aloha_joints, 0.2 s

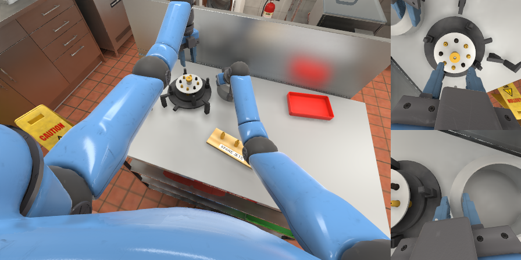R joints -17 43 60 6 -66 -9, 769 20 980, 55 26 -79, 44 -90 0, 27. L joints -2 71 34 5 -110 -133, 732 180 1107, -9 -8 -99, -69 72 0, 44. Torso joints 696. Base. Camera 97 14 1606, 50 11 -86, 21 -98 0
[-0.028, 1.247, 0.595, 0.087, -1.925, -2.321, 0.47, -0.302, 0.755, 1.044, 0.098, -1.149, -0.161, 0.29, 0.696, 0.000, 0.000, 0.000]

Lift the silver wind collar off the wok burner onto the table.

[-0.035, 1.211, 0.615, 0.059, -1.896, -2.480, 0.47, -0.304, 0.747, 1.051, 0.092, -1.142, -0.162, 0.22, 0.696, 0.000, 0.000, 0.000]
